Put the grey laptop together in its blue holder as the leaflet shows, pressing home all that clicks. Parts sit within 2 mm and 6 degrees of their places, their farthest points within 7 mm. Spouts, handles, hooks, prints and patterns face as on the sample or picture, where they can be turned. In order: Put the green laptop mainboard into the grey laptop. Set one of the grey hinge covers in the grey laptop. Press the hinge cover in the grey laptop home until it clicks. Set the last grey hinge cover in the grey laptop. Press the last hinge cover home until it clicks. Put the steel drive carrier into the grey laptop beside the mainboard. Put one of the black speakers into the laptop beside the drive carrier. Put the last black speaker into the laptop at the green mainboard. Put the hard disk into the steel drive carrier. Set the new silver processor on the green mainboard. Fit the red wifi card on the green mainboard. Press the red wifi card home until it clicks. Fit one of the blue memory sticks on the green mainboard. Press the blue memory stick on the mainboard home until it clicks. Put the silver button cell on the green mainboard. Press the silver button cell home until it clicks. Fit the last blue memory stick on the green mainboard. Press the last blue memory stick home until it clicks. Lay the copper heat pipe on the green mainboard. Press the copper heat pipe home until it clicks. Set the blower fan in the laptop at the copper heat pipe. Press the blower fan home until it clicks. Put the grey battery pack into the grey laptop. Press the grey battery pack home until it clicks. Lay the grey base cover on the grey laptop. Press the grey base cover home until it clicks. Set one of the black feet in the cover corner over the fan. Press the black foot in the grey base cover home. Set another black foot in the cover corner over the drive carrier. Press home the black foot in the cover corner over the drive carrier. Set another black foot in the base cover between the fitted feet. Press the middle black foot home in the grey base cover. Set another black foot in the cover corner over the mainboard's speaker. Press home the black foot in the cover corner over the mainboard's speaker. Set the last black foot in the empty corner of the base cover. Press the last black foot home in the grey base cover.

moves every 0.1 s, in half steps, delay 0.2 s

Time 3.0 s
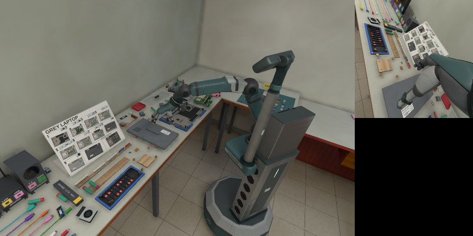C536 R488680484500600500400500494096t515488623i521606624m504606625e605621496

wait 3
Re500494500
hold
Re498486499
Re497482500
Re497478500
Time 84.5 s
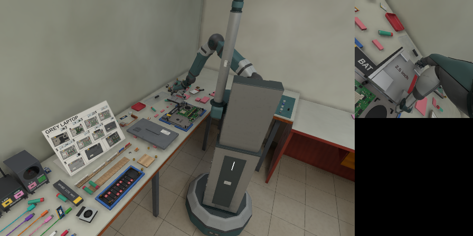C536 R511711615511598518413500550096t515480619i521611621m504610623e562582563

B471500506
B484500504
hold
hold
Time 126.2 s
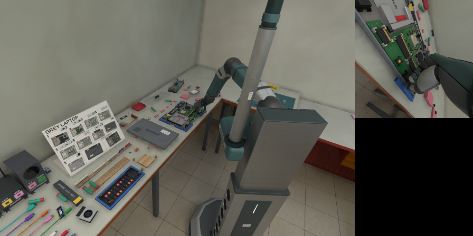C536 R558729593532588535417508555009t515530624i516562625m507544563e584602520

hold
Ri500504500
Ri500505500
hold
R500492502
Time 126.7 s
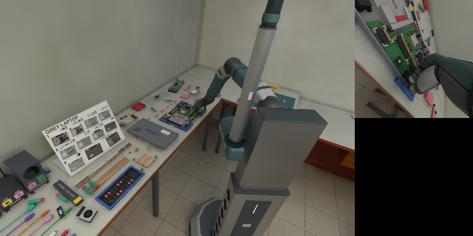C536 R558729592532588535417508555009t515530624i515563625m507544563e584602520

R500478502i499505501
R503464507t500499500i499502501m500500501
R510458514500502500500i500498500m500499505
R510466514m500500506
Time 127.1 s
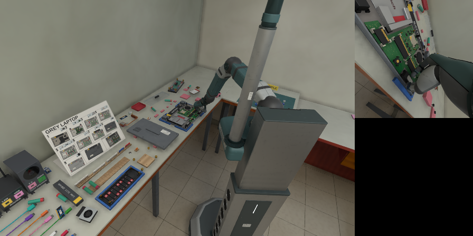C536 R558727593532588535417508555011t515530624i515567625m507544563e584600520

R505484507t500499500m500498505
R502496500500500500500i500499500m499500506
hold
hold
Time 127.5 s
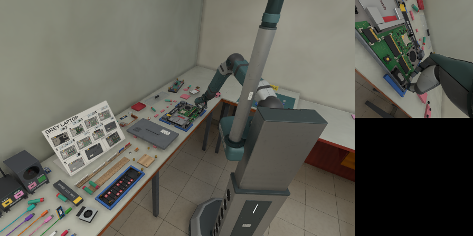C536 R559720595532588535418508556011t515529624i515566625m507543569e585596519

R500484500m500501502
R500468500
R500462500m500500501
R500468500
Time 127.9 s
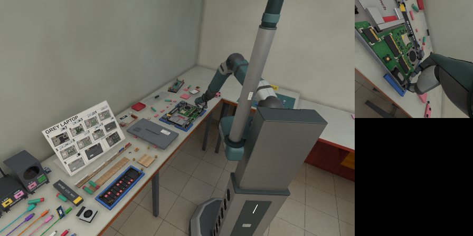C536 R560719595532588535418508556011t515528624i515566625m506543573e585595519

R500482500
hold
hold
R502500502
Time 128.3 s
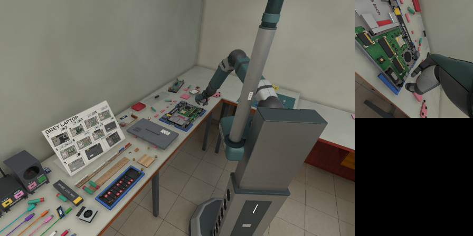C536 R560713595532588535418508556011t515528624i515566625m506543574e586590517

B506500500
B517500499
B529500498
B540500496
